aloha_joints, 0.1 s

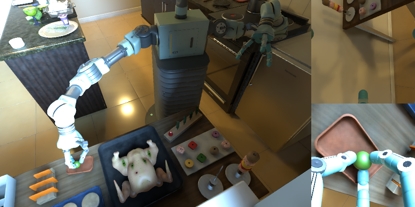R joints 70 57 -53 55 -135 88 -147, 627 -586 31, 44 -5 -90, 36 -91 22, 23, tips 0 -20 146, 17 9 146, -18 10 147. L joints 29 80 20 144 -106 91 -115, 360 280 264, 68 -44 -58, -71 -61 -36, 142, tips 0 82 147, 71 -41 147, -71 -41 147. Torso joints 289. Base. Camera 1000 -273 739, -67 7 -74, 15 99 -4
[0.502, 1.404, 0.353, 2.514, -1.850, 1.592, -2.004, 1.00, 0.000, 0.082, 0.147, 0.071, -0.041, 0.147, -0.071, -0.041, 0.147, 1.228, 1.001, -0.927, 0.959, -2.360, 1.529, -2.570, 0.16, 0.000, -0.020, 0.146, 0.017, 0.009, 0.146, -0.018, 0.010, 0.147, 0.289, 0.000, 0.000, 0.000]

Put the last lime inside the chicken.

[0.501, 1.404, 0.354, 2.514, -1.850, 1.593, -2.004, 1.00, 0.000, 0.082, 0.147, 0.071, -0.041, 0.147, -0.071, -0.041, 0.147, 1.242, 1.003, -0.933, 0.963, -2.364, 1.544, -2.572, 0.06, 0.000, -0.015, 0.144, 0.009, 0.005, 0.143, -0.010, 0.006, 0.143, 0.289, 0.000, 0.000, 0.000]
